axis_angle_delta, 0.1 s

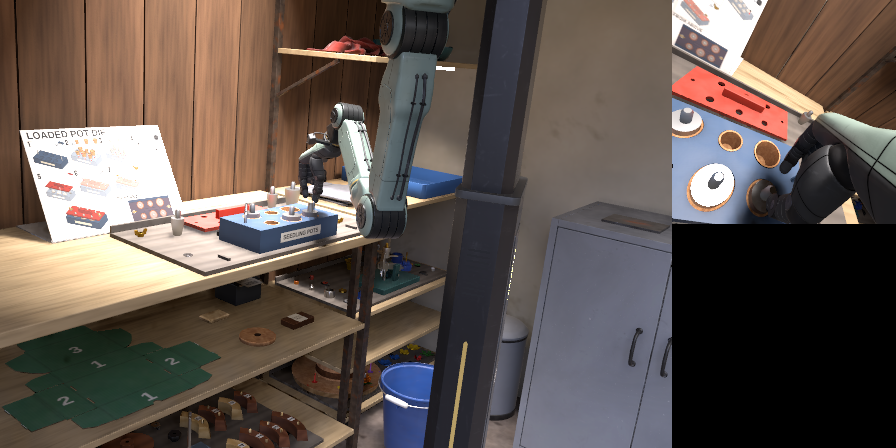R 401 -344 134, 0 0 -100, 78 -63 0, 18, tips 19 30 149, 20 82 150, 8 53 88, -13 48 79. Base. Camera -223 1355 528, 29 -92 -25, -94 -32 8

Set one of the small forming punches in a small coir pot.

position: 2.0 -2.2 2.2; rotation: 0.70 0.68 0.22 0.2; gripper: 1.8; thumb: 0.0 0.0 0.0; index: 0.0 0.0 0.0; middle: 0.0 0.0 0.2; ring: 0.0 0.0 0.0
base: 0.0 0.0 0.0
